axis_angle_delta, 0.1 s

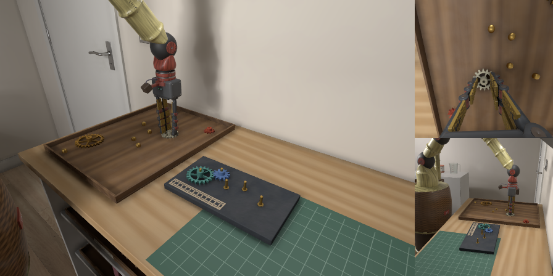R 676 106 874, -1 -1 -100, -29 96 -1, 32. Camera 316 -639 1277, 51 72 -48, 82 -57 0

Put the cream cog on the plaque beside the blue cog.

position: 0.0 0.0 0.0; rotation: 0.63 -0.77 0.14 0.1; gripper: 0.0
